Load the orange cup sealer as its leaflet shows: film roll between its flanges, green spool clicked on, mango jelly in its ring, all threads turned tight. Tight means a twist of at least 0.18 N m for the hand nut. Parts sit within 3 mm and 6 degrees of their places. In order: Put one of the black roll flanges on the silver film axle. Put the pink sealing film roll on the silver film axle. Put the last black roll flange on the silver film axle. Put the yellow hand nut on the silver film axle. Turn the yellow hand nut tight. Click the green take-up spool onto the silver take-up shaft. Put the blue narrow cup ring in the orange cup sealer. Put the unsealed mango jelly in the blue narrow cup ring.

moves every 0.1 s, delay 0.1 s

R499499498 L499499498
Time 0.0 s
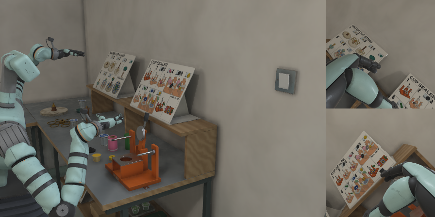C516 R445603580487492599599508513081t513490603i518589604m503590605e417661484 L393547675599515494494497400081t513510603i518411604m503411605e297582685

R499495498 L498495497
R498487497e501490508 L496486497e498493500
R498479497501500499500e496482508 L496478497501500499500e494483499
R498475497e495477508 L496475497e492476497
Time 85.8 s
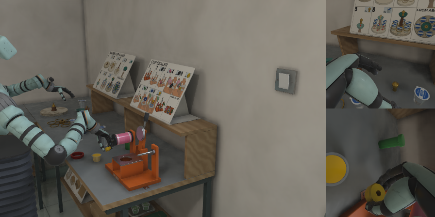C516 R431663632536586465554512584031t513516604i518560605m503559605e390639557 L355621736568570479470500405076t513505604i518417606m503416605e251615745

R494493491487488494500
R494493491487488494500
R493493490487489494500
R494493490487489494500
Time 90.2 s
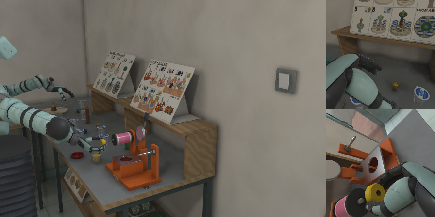C516 R431647611585500552541562433031t513516604i518560605m503559605e401604543 L355621736568570479470500405076t513505604i518417606m503416605e251615745

R511498506
R508499504
R503499502
hold
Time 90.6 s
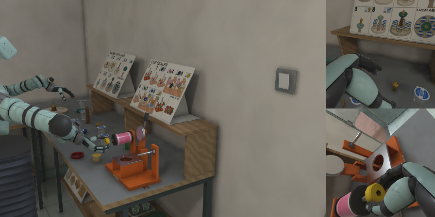C516 R435647613585500553542561432031t513516604i518560605m503559605e402603545 L355621736568570479470500405076t513505604i518417606m503416605e251615745

hold
R500498500
R501498501
R502498502
R503499503
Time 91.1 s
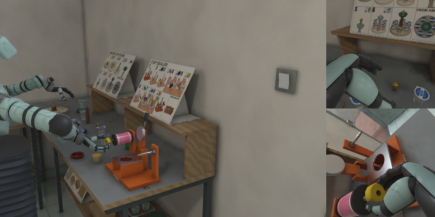C516 R435647614585500553542561433031t513516604i518560605m503559605e402603546 L355621736568570479470500405076t513505604i518417606m503416605e251615745

R504499503
R504498502
R504498502
R504498502
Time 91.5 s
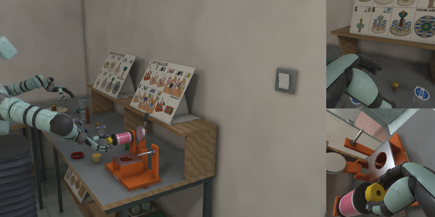C516 R438647616585500553542561433031t513516604i518560605m503559605e403603547 L355621736568570479470500405076t513505604i518417606m503416605e251615745

R502499501
R501499501
hold
hold
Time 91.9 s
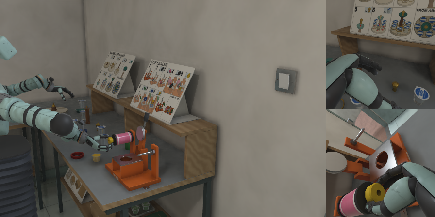C516 R438647616585500553542561433031t513516604i518560605m503559605e403603547 L355621736568570479470500405076t513505604i518417606m503416605e251615745

hold
R501499500520500511500
R501499500540500523500t500515497m501496499
R501499499546500527500
R501499499547500527500
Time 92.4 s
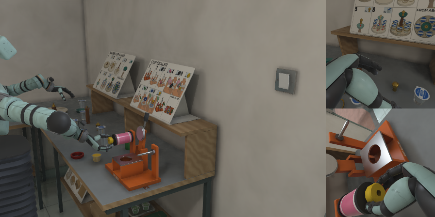C516 R438647616585500552524589462031t512516604i518559605m503559605e399595538 L355621736568570479469500405076t513505604i518417606m503416605e251615745

R501499500546500527500 L500499499
R501499500546499527500t503515497i499491498
R501499500545499526500
R501499500544499524500t504515497
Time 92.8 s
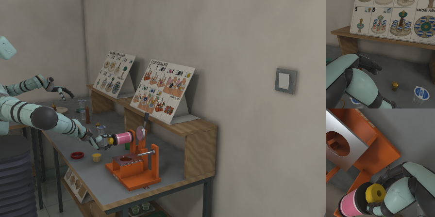C516 R438647616586500552483594529031t511516604i518559605m504559605e390590525 L355621736568570479469500405076t513505604i518417606m503416605e251616745

R501499501540498523500
R500500502535498521500
R500501501534499520500
R501500499538500522500i500493499m500499500
